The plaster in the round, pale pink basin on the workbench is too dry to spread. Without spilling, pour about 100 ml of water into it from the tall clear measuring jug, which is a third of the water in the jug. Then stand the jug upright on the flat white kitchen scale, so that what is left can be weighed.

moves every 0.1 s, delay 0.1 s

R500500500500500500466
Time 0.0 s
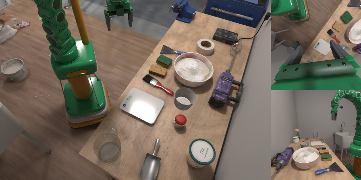C555 R479636439499600500596501528094e418564469

R500502492499501500500
R499506481498503499500
R498511467497505499500
R497516454496507499500
R496520446494508499500
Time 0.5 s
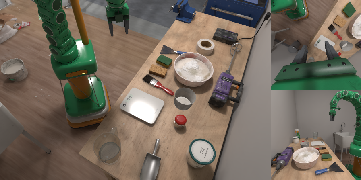C555 R478641426500600497598501521060e420566463

R496522443494508499500
R496523443494508499500
R496525444493508499500
R496527445493508499500
R496529445494508499500
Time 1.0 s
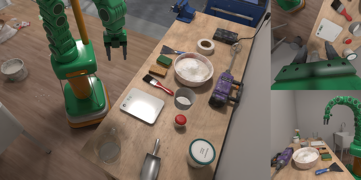C555 R477654396500599486600501506060e426573448

R496529446493508499500
R495530448493508500500
R496532448494508500500
R495534449494508500500
R496534449493507500500
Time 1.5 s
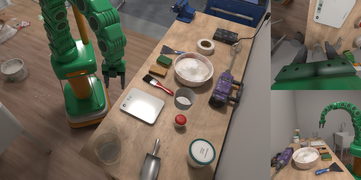C555 R475671367497597477600501491060e433584431

R496536450494507500500
R496535452494507500500
R496535452494507500500
R496531459495506500500
R497523469495504500500
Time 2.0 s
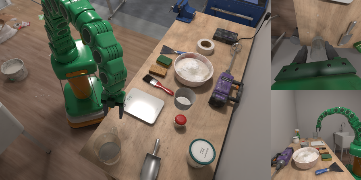C555 R473689342493595470598501478060e440599413

R499515482496502500500
R499507493498501500500
hold
hold
R500499500
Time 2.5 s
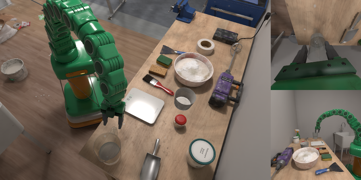C555 R473693337492594467597500477060e442603411

hold
R500499500
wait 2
R500501500
R501509497500501500500
R501519493
R500530490500501500500
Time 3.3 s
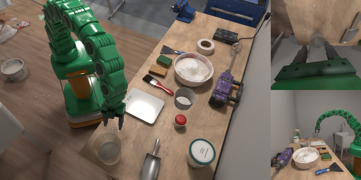C555 R473697336491594467597500476060e443605409

R499536488500501500490
R498532488
R498525491
R499516494
R499510496
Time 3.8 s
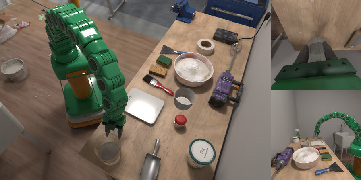C555 R472713330491594467597501475050e445615402

R500505498
R500501499
hold
R500499500500500500460
R500500500500500500460
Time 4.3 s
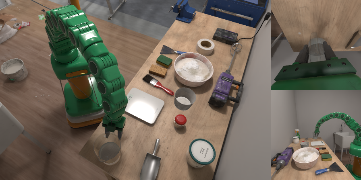C555 R472714330491594467597500475045e445616401

R500500500500500500460
R500500500500500500469
hold
hold
hold
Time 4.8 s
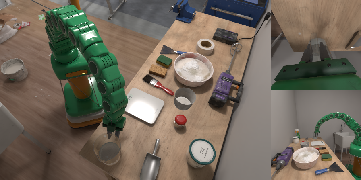C555 R472714330491594467597500475027e445616401

hold
hold
hold
hold
hold
R500492500
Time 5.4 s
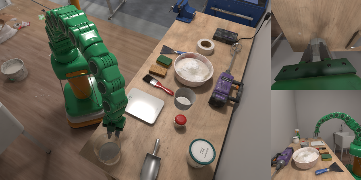C555 R472714330491594467597500475027e445616401

R500482500
R503470503
R508465510499501500500
R518465521500503499500
R526471531501504499500
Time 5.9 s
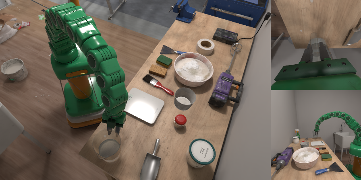C555 R475701333491595469596500473027e445608406

R531480538501505499500
R534487540502505500500
R534490541502505500500
R534491541502505499500
R534491542502506499500
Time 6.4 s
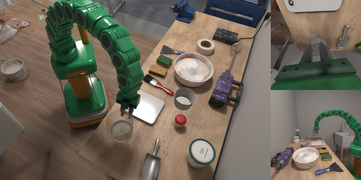C555 R492692354490596474593500464027e456604420

R535491542503506498500
R535491542503505498500
R535491542503505498500
R535492542504505498500
R534493542505505497500
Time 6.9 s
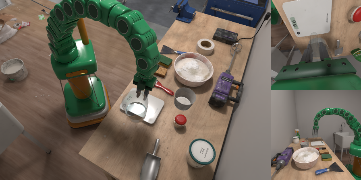C555 R510688377490598483589500454027e466603430

R536492542504505496500
R535491542504506497500
R535492543505506497500
R536491542505505496500
R535491543505505496500
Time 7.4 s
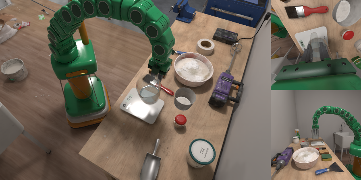C555 R529683400496600494583500445027e474604438

R535493542506506496500
R536492542506506495500
R536492543506505494500e516502516
R535491543506506494500
R538491547506506494500
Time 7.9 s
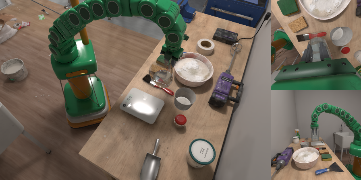C555 R547679421504600506578500437027e482606444

R538491545506506494500
R536492541506506494500
R535493542506506494500
R535493543506505494500
R536492543506505493500
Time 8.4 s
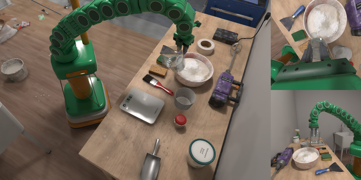C555 R567675446517597517570500428027e490611452

R537493542506506492500
R537495542507506492500
R535496542507506493500
R532497538506505493500
R528496532505505493500
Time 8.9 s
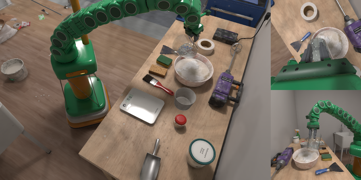C555 R586673469533591527562501422027e497617461

R521496525503504495500
R515496517502503496500
R509497509
hold
hold
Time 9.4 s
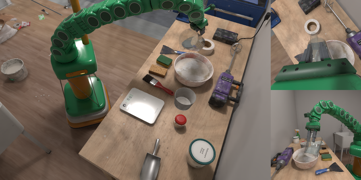C555 R595672479541587529558500419027e500619466

hold
hold
R508498496502500497500
R517497493504500494500
R522499490506500492500
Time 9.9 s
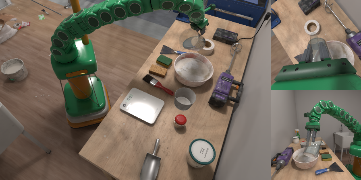C555 R597672478543585531558500419027e501621463

R525502488507500491500
R524506487507500491500
R523507488506500491500
R519506489505501492500
R516506492505501493500
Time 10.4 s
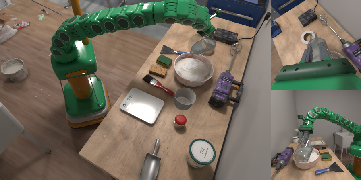C555 R610674472556572540558500419027e505633455

R510502494504500495500
R503501496503500497500
R500499498501500498500
R499499499500500499500
R500500500
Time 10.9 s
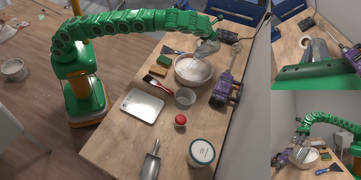C555 R614675470561566544558500419027e505635453

hold
hold
hold
hold
hold
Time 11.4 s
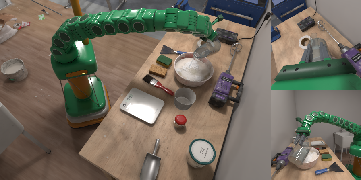C555 R614675470562565544558500419027e505635453

hold
hold
hold
hold
hold
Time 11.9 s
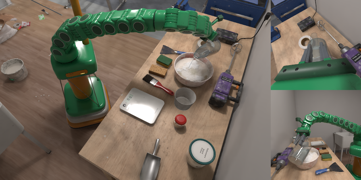C555 R614675470562565544558500419027e505635453

R498499500
R493497504498500504500
R487495509495500508500
R478491513492500511500
R469489516491500512500
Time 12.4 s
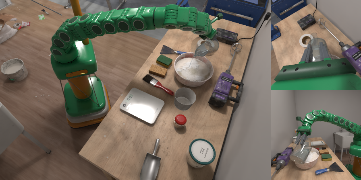C555 R610674472556572540558500418027e504630457

R464491516490500513500
R464496515491500514500
R477499510494499509500
hold
hold
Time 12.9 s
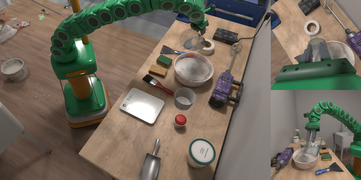C555 R595672479541586529558500419027e500619465

hold
hold
hold
R499498501
hold
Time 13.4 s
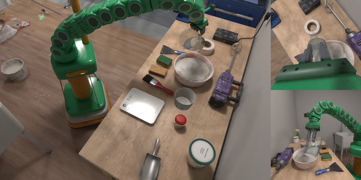C555 R595672479541586529558500419027e500619465

hold
hold
R492499493498500504500
R484500484496498507500
R476502474493497509500
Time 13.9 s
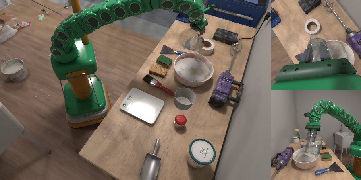C555 R593672477537589527559500419027e500619464

R469506468491496512500
R464506462489495514500
R462507458489495514500
R460510456489495514500
R459512457489495514500
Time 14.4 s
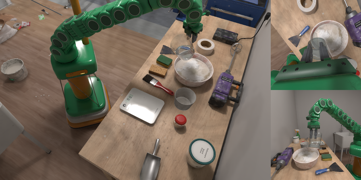C555 R575675458515598513565500424027e498618458

R460513458489495513500
R460514457489495512500
R461513457490495511500
R461514458490495511500
R462514457491495510500
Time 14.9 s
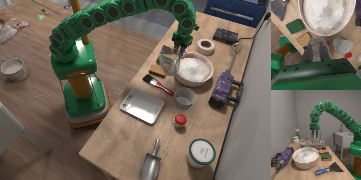C555 R554682435494600494572500431027e491613455

R462514458491495509500
R461512458492495507500
R462513459493495506500
R461514459494495506500
R464513460494495505500
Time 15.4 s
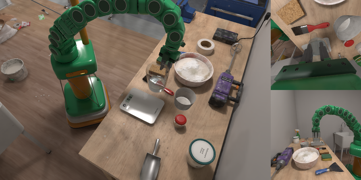C555 R534691413484597479579499439027e483609452

R468517465495496505500
R474520472496497504500
R484519483
R492517493499500502500
R498510498
